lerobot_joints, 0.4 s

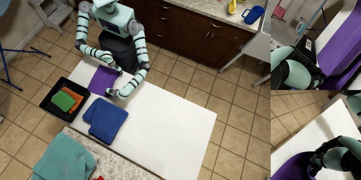R joints 84 3 -60 85 81 -81 19, 413 225 837, 14 -3 -99, -2 100 -3, 0, tips 20 53 100, 18 61 105, 5 33 103. L joints 59 51 -24 65 138 -93 -48, 616 241 847, 11 -32 -94, -8 94 -33, 0, tips 10 -36 103, 18 -37 103, 3 -39 106. Torso joints 158. Base. Camera 912 630 2014, -34 -16 -93, -45 89 1
{"right_j1.pos": 83.5, "right_j2.pos": 3.5, "right_j3.pos": -59.8, "right_j4.pos": 84.6, "right_j5.pos": 80.6, "right_j6.pos": -80.7, "right_j7.pos": 19.5, "right_grip.pos": 0, "right_thumb_x.pos": 19.8, "right_thumb_y.pos": 52.6, "right_thumb_z.pos": 100.1, "right_index_x.pos": 17.9, "right_index_y.pos": 61.4, "right_index_z.pos": 105.0, "right_middle_x.pos": 4.7, "right_middle_y.pos": 33.3, "right_middle_z.pos": 102.8, "left_j1.pos": 58.8, "left_j2.pos": 50.8, "left_j3.pos": -23.6, "left_j4.pos": 65.1, "left_j5.pos": 138.5, "left_j6.pos": -93.3, "left_j7.pos": -48.3, "left_grip.pos": 0, "left_thumb_x.pos": 10.3, "left_thumb_y.pos": -35.8, "left_thumb_z.pos": 103.3, "left_index_x.pos": 17.7, "left_index_y.pos": -36.5, "left_index_z.pos": 103.5, "left_middle_x.pos": 3.1, "left_middle_y.pos": -39.1, "left_middle_z.pos": 105.8, "t1.pos": 158.2, "forward.pos": 0.0, "left.pos": 0.0, "turn_left.pos": 0.0}

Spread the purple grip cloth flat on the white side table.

{"right_j1.pos": 82.0, "right_j2.pos": 9.9, "right_j3.pos": -57.4, "right_j4.pos": 93.6, "right_j5.pos": 83.3, "right_j6.pos": -81.6, "right_j7.pos": 20.4, "right_grip.pos": 0, "right_thumb_x.pos": 15.5, "right_thumb_y.pos": 58.9, "right_thumb_z.pos": 96.8, "right_index_x.pos": 17.2, "right_index_y.pos": 52.1, "right_index_z.pos": 103.0, "right_middle_x.pos": 4.6, "right_middle_y.pos": 31.5, "right_middle_z.pos": 101.5, "left_j1.pos": 62.6, "left_j2.pos": 52.2, "left_j3.pos": -26.9, "left_j4.pos": 70.7, "left_j5.pos": 135.1, "left_j6.pos": -91.2, "left_j7.pos": -40.7, "left_grip.pos": 0, "left_thumb_x.pos": 18.9, "left_thumb_y.pos": -69.5, "left_thumb_z.pos": 81.1, "left_index_x.pos": 14.2, "left_index_y.pos": -14.3, "left_index_z.pos": 88.6, "left_middle_x.pos": 5.4, "left_middle_y.pos": -25.6, "left_middle_z.pos": 96.5, "t1.pos": 158.6, "forward.pos": -0.1, "left.pos": 0.0, "turn_left.pos": 0.0}
